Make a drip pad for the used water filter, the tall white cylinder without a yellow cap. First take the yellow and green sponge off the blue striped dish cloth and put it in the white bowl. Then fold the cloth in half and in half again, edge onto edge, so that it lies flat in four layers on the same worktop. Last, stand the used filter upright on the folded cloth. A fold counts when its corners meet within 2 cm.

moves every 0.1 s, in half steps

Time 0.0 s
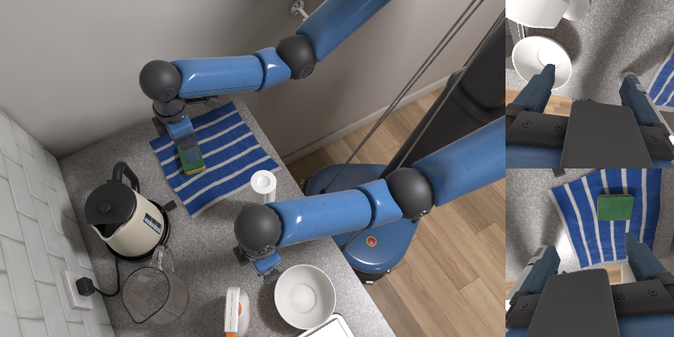C564 R457685360500600500453500588094e525651396 L501692292500600500453500588094e574657315

R500500500500500500488 L500500500500500500460
R497508504500498500500 L506512506501498502460
R494522510498492501500 L517530516501496502460
R491538518497486504500 L529554525500492504500
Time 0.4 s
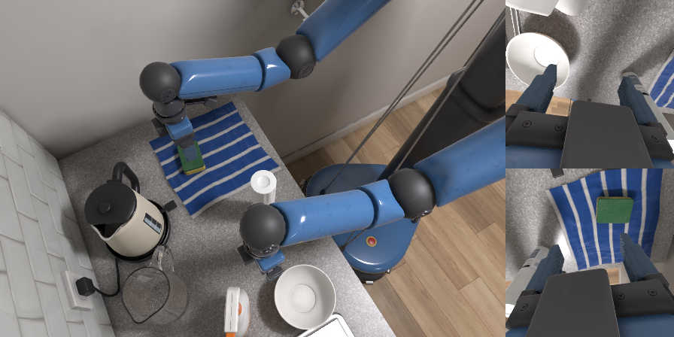C564 R456689362500600499450500586082e525651397 L504697294499600500451499587082e577660316

R488552524497480506500 L539572536500490509460
R485558528495474507500 L550578539503486510460
R485558528493468508500 L555572536503482510470
R488548524493466508500 L553556531501480511500
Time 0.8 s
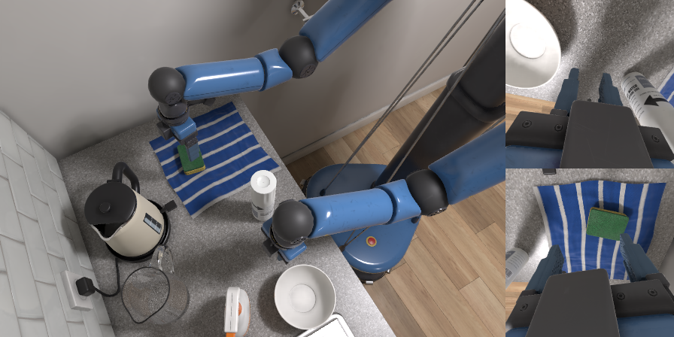C564 R453701368495600495432501574082e527657402 L514713302491600501441494581030e592674321

R490536519493466508500 L547540525504480512500
R493524513494464510500 L541522517506482511500
R496514509496464509500 L537510510505482509500
R499508503495464507500 L532500506504480507500
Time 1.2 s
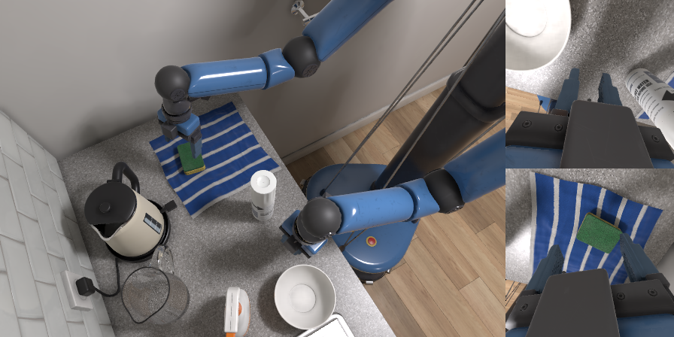C564 R452706370491599488415499553082e530662406 L523717305483599502431487571030e605682325

R500502500495464507500 L529492503506480506500
R500502500495464507500 L526488502507480505500
R500502500495462507500 L526488502506480503500
R499500503495462507500 L529490503505480502500
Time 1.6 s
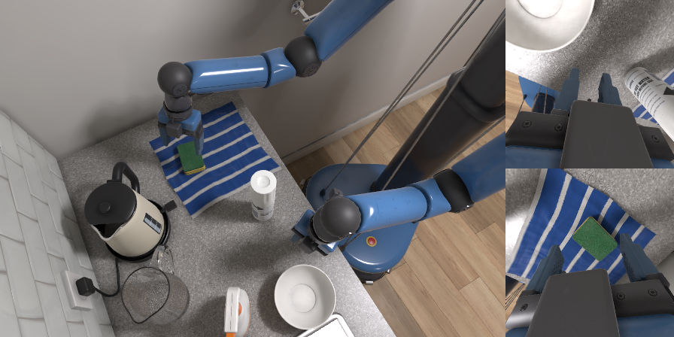C564 R452707370490598481404495526082e531664408 L529715306479598504422481559030e612684326

R500502504496464505500 L532492506507482501500
R500508509496464505500 L542498507506482499500
R499514512496464505500 L554502508506480499500
R499520519496464505500 L569508511507480496500
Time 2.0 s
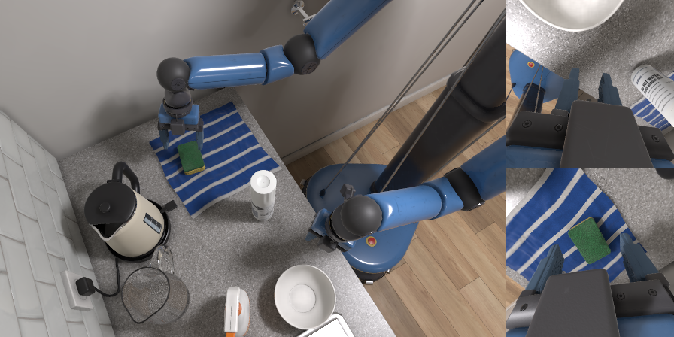C564 R451709372492597476400492499082e531664411 L539715307479598505414479546030e620687328

R500524525496464505500 L583512512507480496500
R501528531495466503500 L595514513507482496500
R500528534495470503500 L602514514504484495500
R499526532496478502500 L590512511503488496500
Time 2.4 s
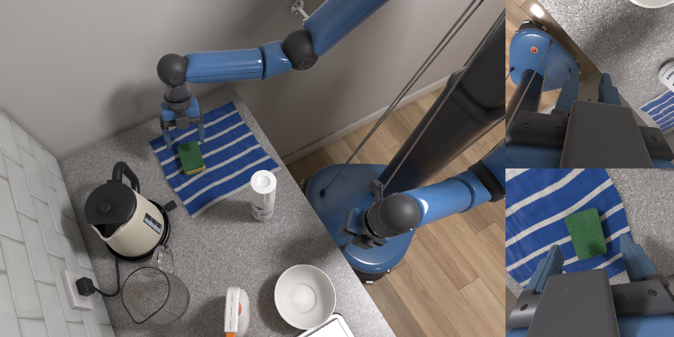C564 R451715379497596471404489476082e530665415 L560718310481598507408480533030e638689334

R500520525499486503500 L568510509503492496500
R499510514499492503500 L541506505
R500504504500496500500
hold
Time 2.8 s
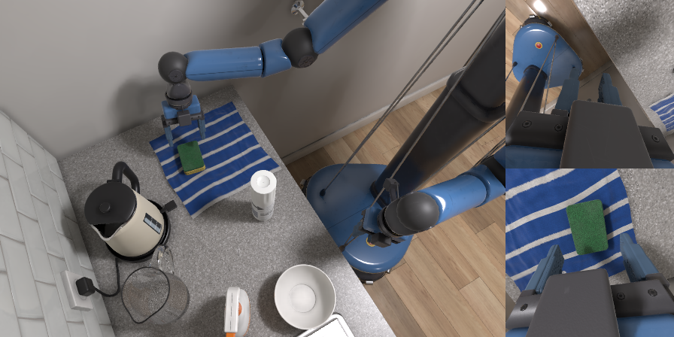C564 R451717382498595470405489470082e530665417 L568718311482598507407480531030e646689338

hold
R499502498 L500500500
R499516498
R500532496
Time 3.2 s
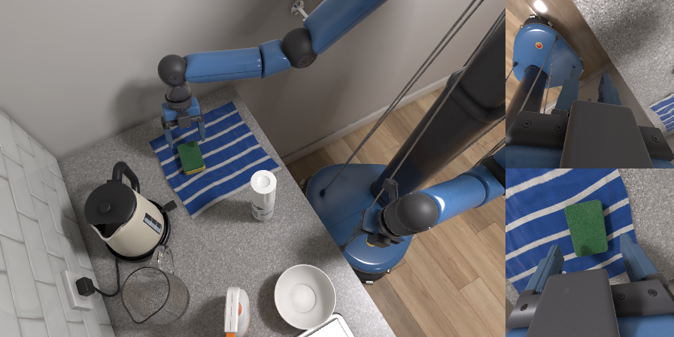C564 R451720381498595470405489470082e530665417 L568719311482598507407480531030e646689338

R501544493
R500550491
R500550491
R499546494500498500500
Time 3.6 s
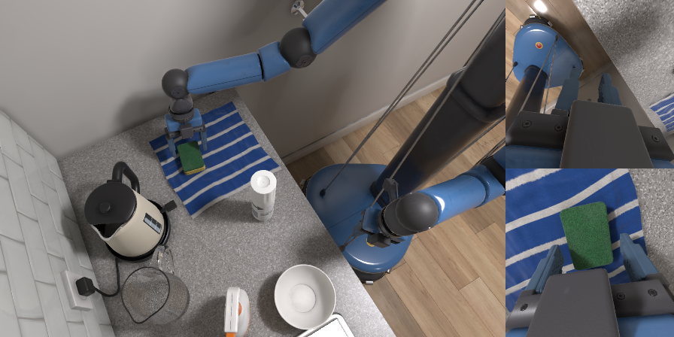C564 R451731379498595470405489470082e529664416 L567719311482598507407480531030e646689338

R499540494
R500532496
R501518497
hold
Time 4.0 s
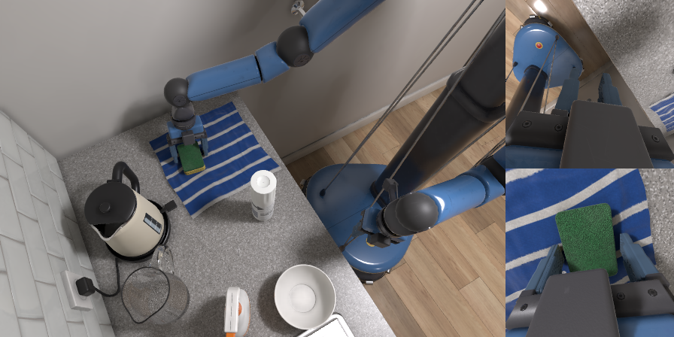C564 R451737378498595470405489469082e527662415 L567719311482598507407480531030e646689338

hold
R501498502500500500467
hold
hold
R500500500
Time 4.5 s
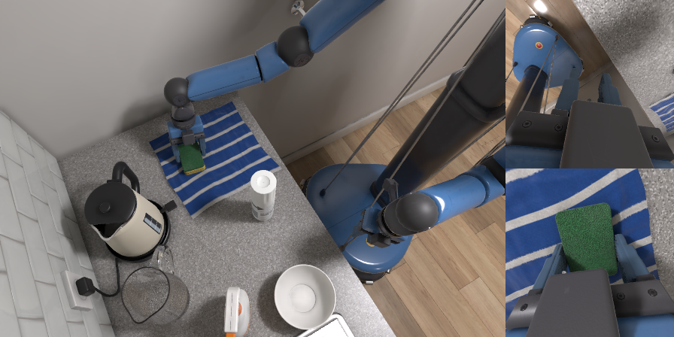C564 R451737379498595470405489469062e527662415 L568719311482598507407480531030e646689338

hold
hold
hold
hold
R503482492501504497500
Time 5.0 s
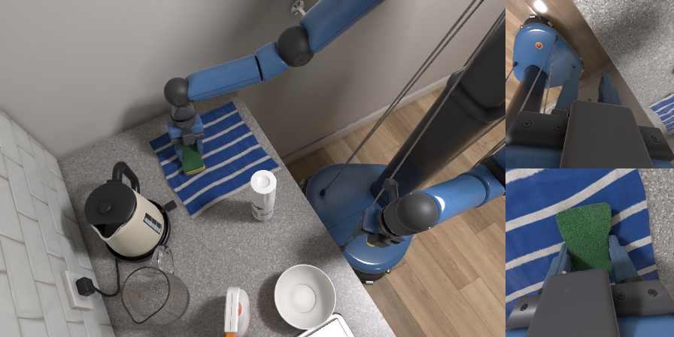C564 R451736379498595470405489470051e527662415 L568719311482598507407480531030e646689338

R508462480502508495500
R517448455502508495500
R527446431501510493500
R531448418501510493500
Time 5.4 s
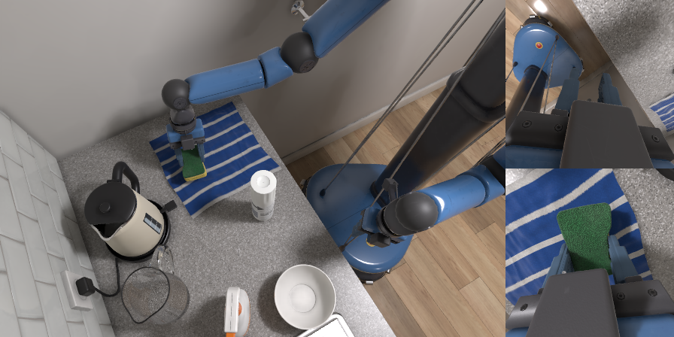C564 R455725367501596471403494477051e530663411 L567719311482598507407480531030e646689338

R531450413502508495500
R534450414502508495500
R538450417499510494500
R538450419498510496500
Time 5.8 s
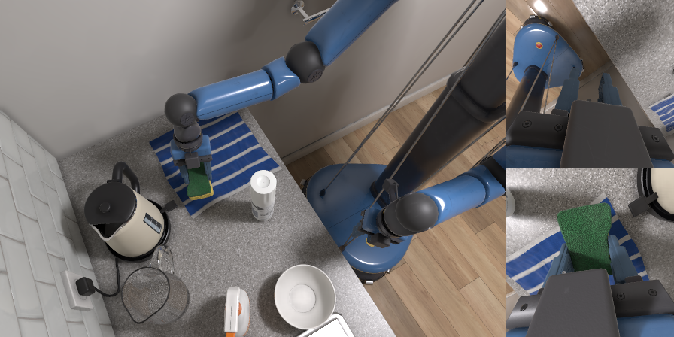C564 R463714348502596472401498484051e532662402 L567719311482598507407480531030e646689338

R539450420498508496500
R544448420498508496500
R547448421498510496500
R552452423498510496500
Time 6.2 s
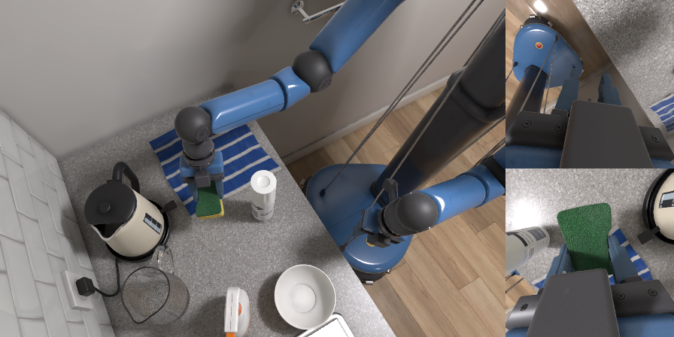C564 R472703331502596471400500491051e535661394 L568719311482598507407480531030e646689338

R555458424496510497500
R559464424496510500500
R564472423496510500500
R569482425497508499500
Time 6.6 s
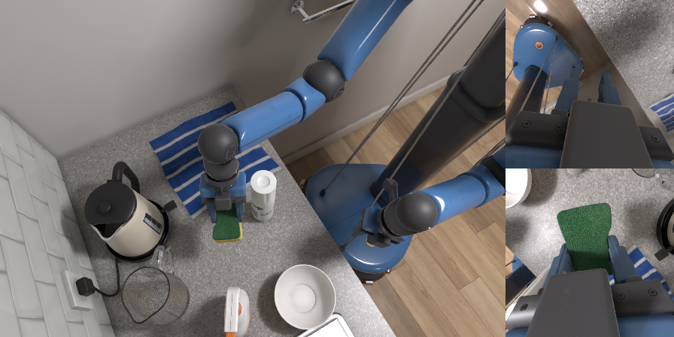C564 R486696314500595468400500499051e541661387 L567719311482598507407480531030e646689338

R572492426497508499500
R572502426496508500500
R573510428496508500500
R575518433496506500500
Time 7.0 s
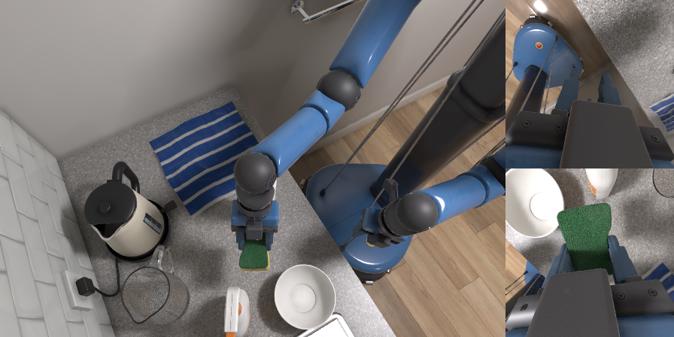C564 R502697298498594466400500505051e549661380 L568719311482598507407480531030e646689338

R575524436496506500500
R576530438496506500500
R577532439
R575536445497504499500
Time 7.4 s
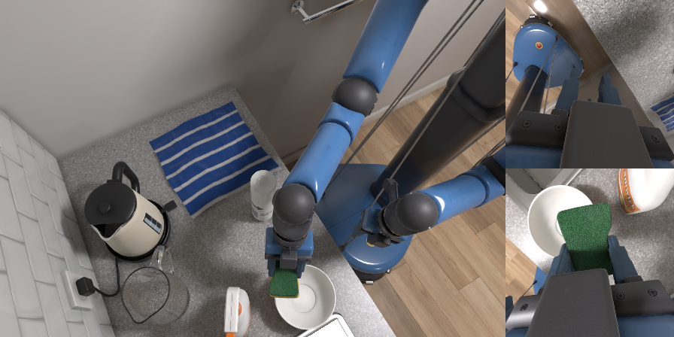C564 R518704284497593464400500508051e558662375 L568719311482598507407480531030e646689338

R570536449497504499500
R556532461498504501500
R540522472
R520512487
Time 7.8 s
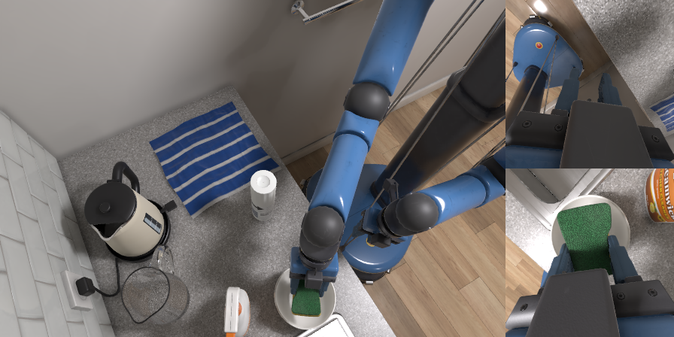C564 R530710276496593463401500511051e564662371 L568719311482598507407480531030e646689338

hold
hold
hold
hold
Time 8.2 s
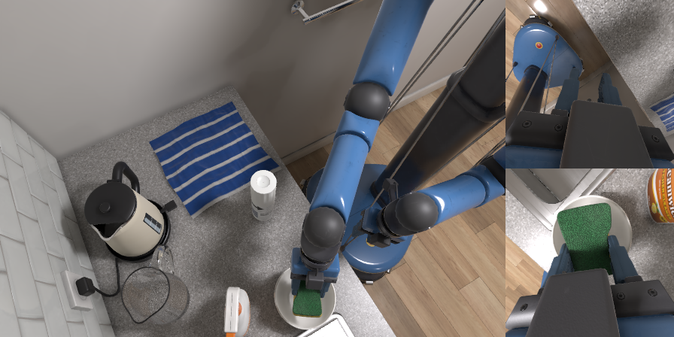C564 R530711276496593463401500511051e564662371 L567719311482598507407480531030e646689338

R500516500
R500534500
R501546502
R501548502
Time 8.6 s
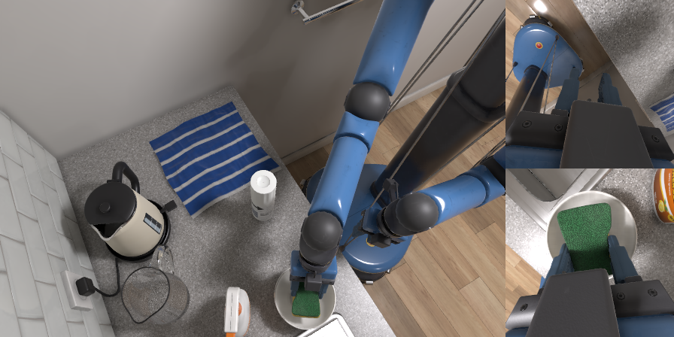C564 R530718276496593463401500511051e564662371 L568719311482598507407480531030e646689338

R500548500
R500544500
R500538500
R500530500498500501515
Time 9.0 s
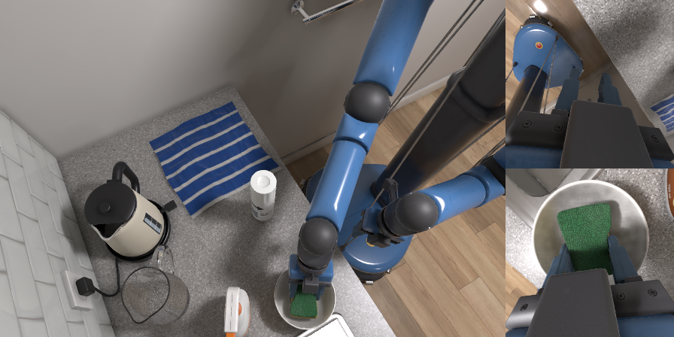C564 R530728276496593463401500511051e564661371 L568719311482598507407480531030e646689338

R500516500
R501506502
hold
hold
hold
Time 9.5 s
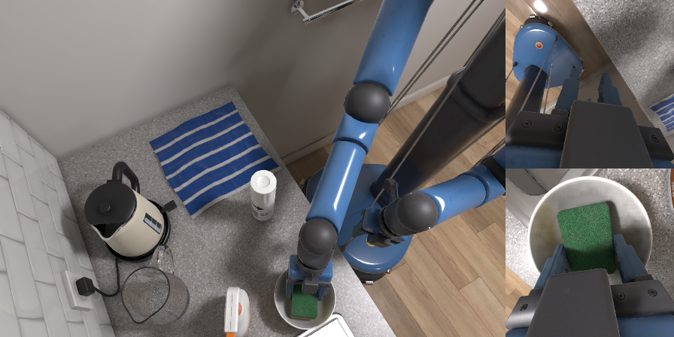C564 R530729276496593462401500511066e564661371 L568719311482598507407480531030e646689338

R497476504498510501500 L497506511503496501500
R495452512495522503500 L492512523504492500500
R490430528493528504500 L487512532507492501500
R485416544493530504500 L482510534507492501500
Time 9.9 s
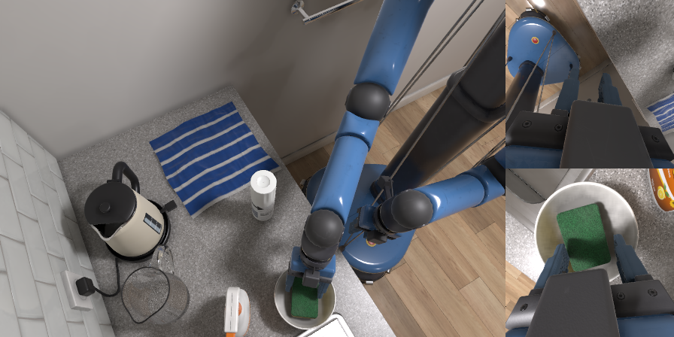C564 R528720279489591460403499524066e567667376 L566721315481598510406479526030e647689338

R480412556493530504500 L480510535507490501500
R479416563495528503464 L479508534507490501500
R476420567494528501500 L477506530507492501500
R476424569494528501500 L477504530506492499500
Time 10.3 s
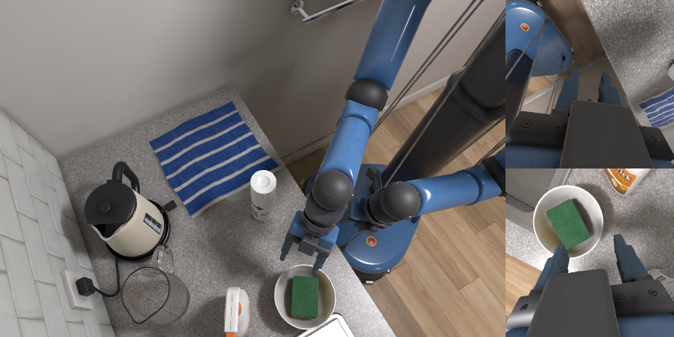C564 R524701293478589459410499544066e569674385 L561723322480597513404478518030e646689337

R472428576494528501500 L479502529504492500500
R470432581496528500500 L479502529505492502500
R471438586496528500500 L475502529507492501500
R468446589496530500500 L473502530506490499500
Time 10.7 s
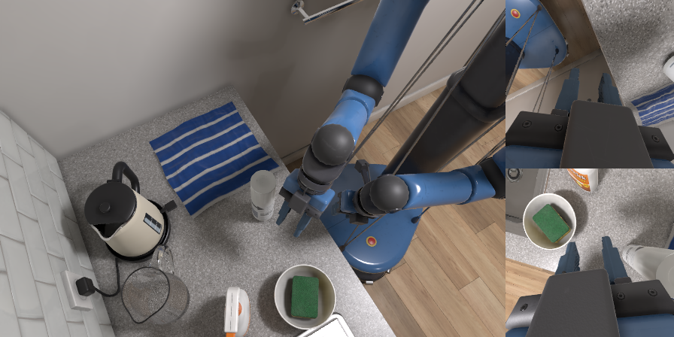C564 R518686310469587460422501562030e569678392 L556723329479596516403477511030e643689336

R466456595496530500500 L473500530506490499500
R465464596496532500500 L473500530506490499500
R463476601496534500500 L471500531506490499500
R462486604495534498500 L470500534508490498500
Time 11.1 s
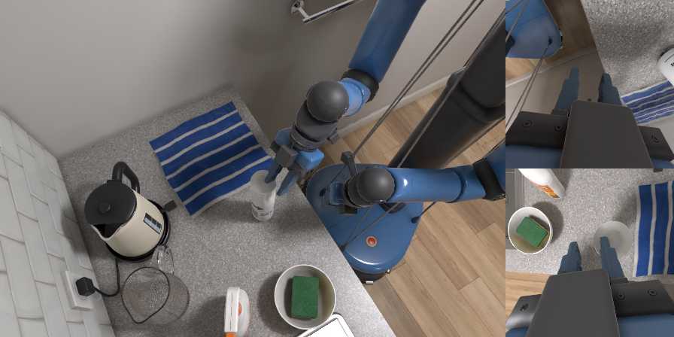C564 R511678331460585465439504579030e569681400 L550724335479596519402478502030e638689335

R462500604496534497500 L469498535508490498500
R461512602496536497500 L469500532508490498500
R463524601496536497500 L468500533506490499500
R465534600498536496500 L469500535506488499500
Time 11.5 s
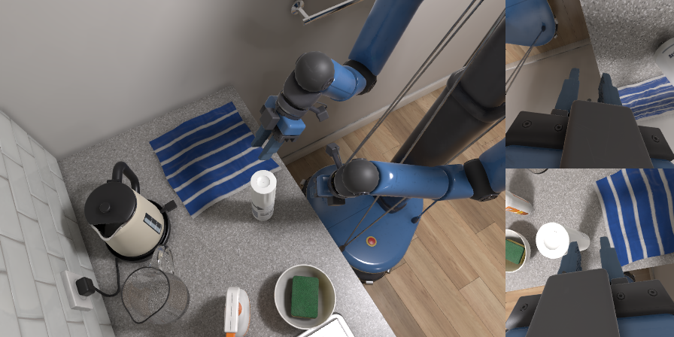C564 R502680353454585473462508592030e571685411 L543724343479595523402480494030e632689335

R465542596499534498500 L467498536507488496500
R467548592499534498500 L467500536507490496500
R471554590500534496500 L467500536505490497500
R472558589500534496500 L468500537505490497500
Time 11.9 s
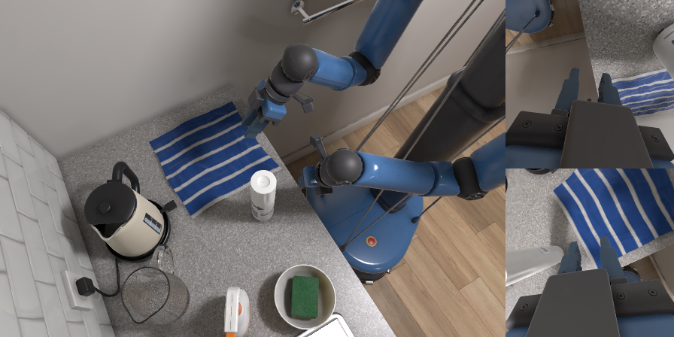C564 R495691374451586485487510599030e576688421 L535724351480595525403483484030e625688336

R472560589501536497500 L466500538505488497500
R473562586501536497500 L467500540505488497500
R477562585503536496500 L465502541507488496500
R479562584503536496500 L465504541506488494500
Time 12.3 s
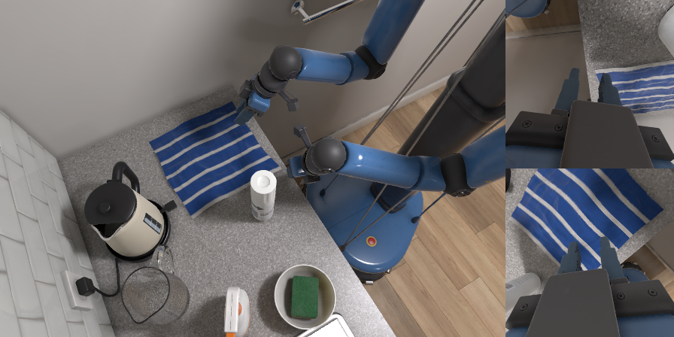C564 R489705393451587498514510599030e582689427 L528724360480594528404487475030e618686337

R479560581503536496500 L465504541504488495500
R482560577503536496500 L467504540504488495500
R485554574504536495500 L470506541504488495500
R487548570504536495500 L470508538505488497500
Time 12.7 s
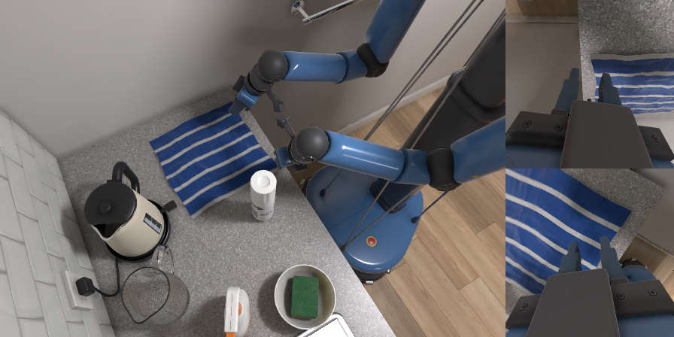C564 R485718411456589513541507591030e583689428 L521726369481594529406492466030e610684340

R488542563505536497500 L473510535507488496500
R490538555505536497500 L476512531506488494500
R493534547505538497500 L480514526504488495500
R497530538506536499500 L484516522504488495500
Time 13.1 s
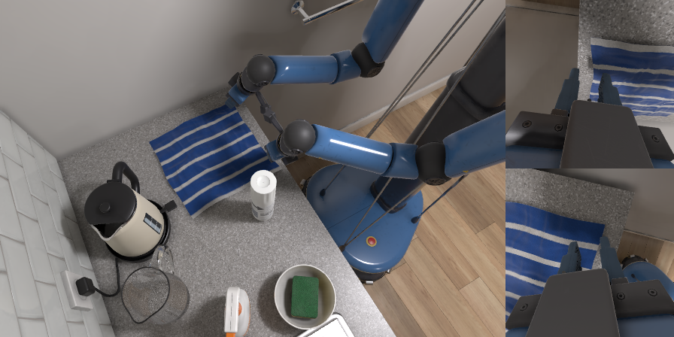C564 R483727423464589528565503576030e580689428 L515728376482593531410497457030e604681343

R500524525504530500500 L490516515504490495500
R501518515504524498500 L495512507503492496500
R501508506502514499500 L499508503
hold
